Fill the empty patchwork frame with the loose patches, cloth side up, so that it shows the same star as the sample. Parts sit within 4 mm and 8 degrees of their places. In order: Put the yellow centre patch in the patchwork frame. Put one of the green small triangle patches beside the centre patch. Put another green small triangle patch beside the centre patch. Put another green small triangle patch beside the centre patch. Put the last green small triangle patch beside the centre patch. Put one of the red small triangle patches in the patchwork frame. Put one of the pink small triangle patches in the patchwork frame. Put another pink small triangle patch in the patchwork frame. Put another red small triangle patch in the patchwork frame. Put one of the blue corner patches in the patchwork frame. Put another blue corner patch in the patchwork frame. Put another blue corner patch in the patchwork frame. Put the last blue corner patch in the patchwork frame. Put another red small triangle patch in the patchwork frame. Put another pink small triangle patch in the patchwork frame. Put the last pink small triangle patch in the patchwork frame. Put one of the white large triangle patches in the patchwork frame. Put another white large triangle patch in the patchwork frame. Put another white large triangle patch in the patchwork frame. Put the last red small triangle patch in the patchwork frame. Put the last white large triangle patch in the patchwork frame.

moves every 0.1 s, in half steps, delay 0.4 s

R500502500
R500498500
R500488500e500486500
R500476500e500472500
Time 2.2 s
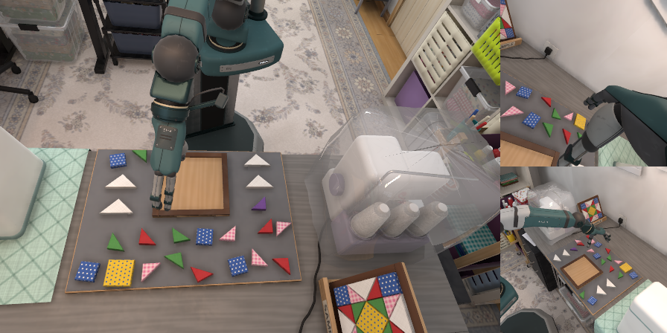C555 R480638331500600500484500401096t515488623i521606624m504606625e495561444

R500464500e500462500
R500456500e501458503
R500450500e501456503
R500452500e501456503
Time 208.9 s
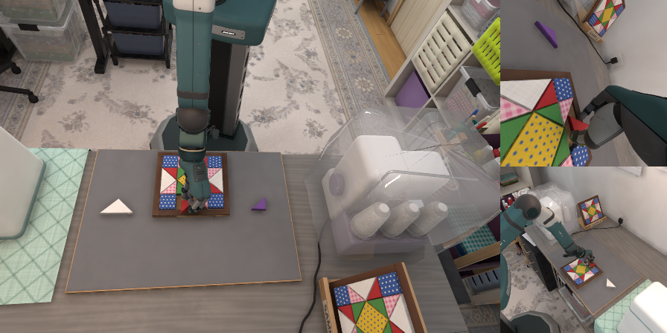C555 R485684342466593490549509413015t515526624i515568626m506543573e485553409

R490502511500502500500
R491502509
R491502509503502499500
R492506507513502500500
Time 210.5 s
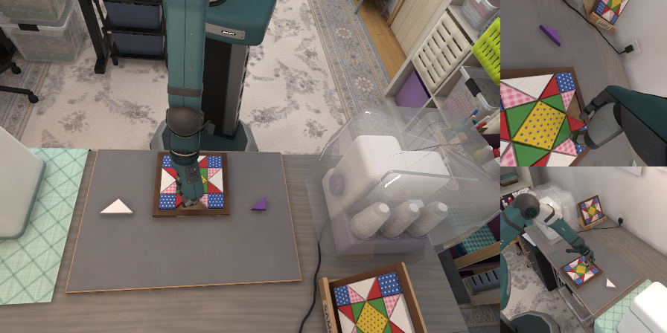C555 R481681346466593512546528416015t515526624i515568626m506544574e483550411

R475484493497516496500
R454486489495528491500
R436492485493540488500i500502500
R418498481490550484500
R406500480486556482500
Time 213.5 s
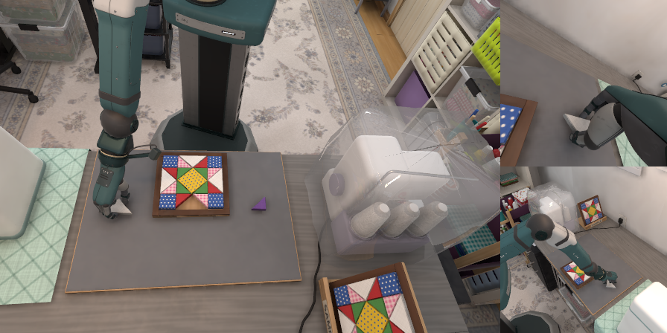C555 R442688337510599495456500410016t515525624i515567625m506544571e459560409

R500470500t501504499i501495499m500500499
R504462500
R516462499500496500500
R541468497500492500500
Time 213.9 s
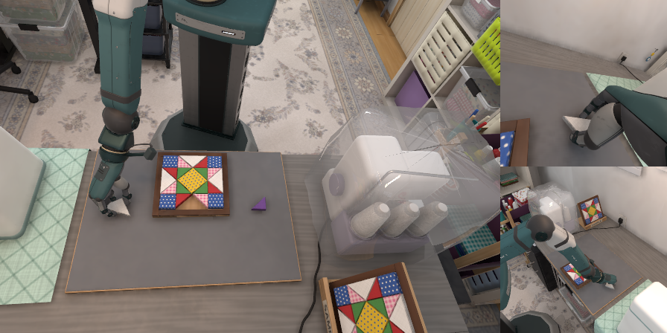C555 R442688337522596483438500422016t515525624i515568626m506544569e458560409

R570476498500486500500
R597488497500482500500
R613496496500478500500
R620502495501478498500
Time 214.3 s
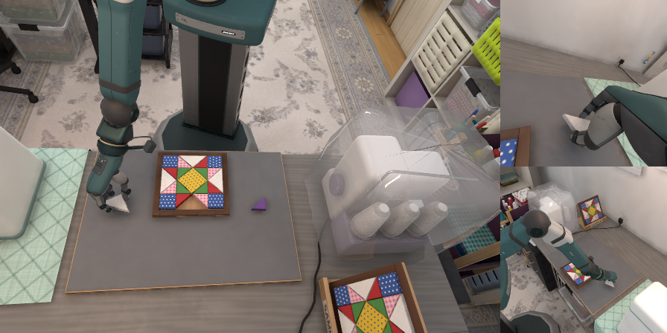C555 R443681337522596483438500421015t515525624i516567626m506544568e460554412

R619504496501478498500
R610506497501480498500
R597512497500482500500
R570520498500488500500
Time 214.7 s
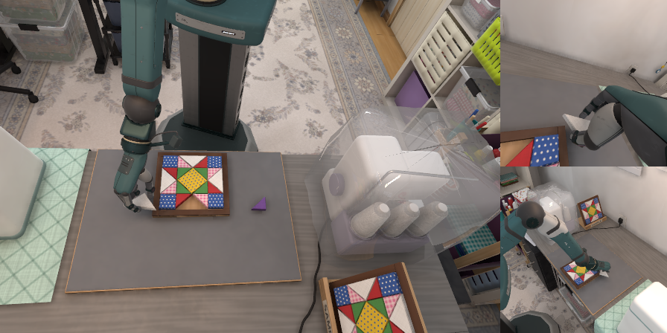C555 R462677337523596485449499414015t515525624i516567625m506544568e469550412

R543526498500492500500
R521518499
hold
R502502501
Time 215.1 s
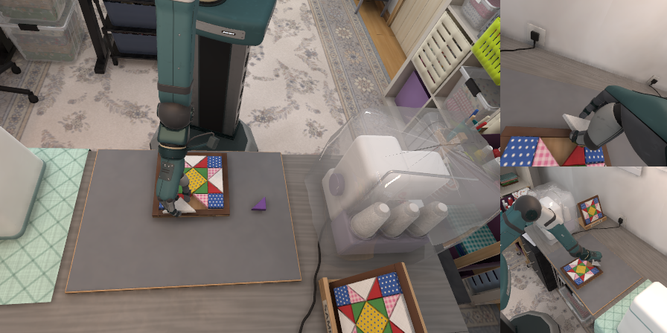C555 R484678336525596490462500407015t515525624i516567625m506544568e480551410

hold
hold
R498502504500498500500
R497502505501496503500
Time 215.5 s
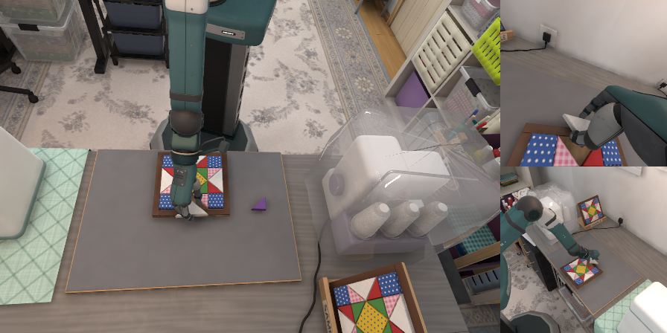C555 R490681336526596491466500406015t515525624i516567625m506544568e483553409

R498506504
R499514502
R499516502
R500514500
R500510500
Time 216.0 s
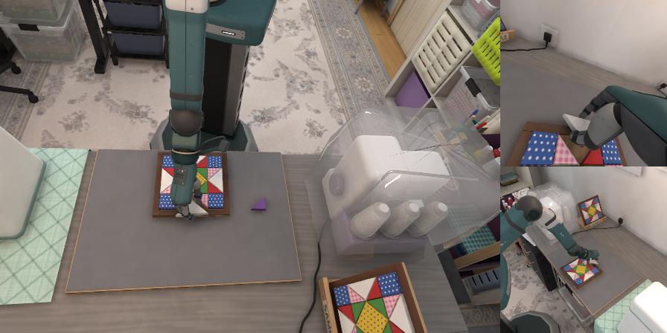C555 R490681336525596491467500406015t515525624i516567625m506544568e483553409

hold
hold
hold
Rt500502500i500498500
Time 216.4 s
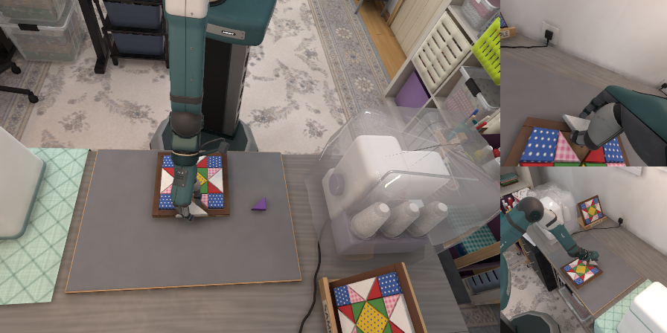C555 R489684337525596491467500406015t515525624i516567625m506544568e482555408

Rt501500500i500499500
Rt500498500i500502500
Rt500497500i500503500
Ri500503500
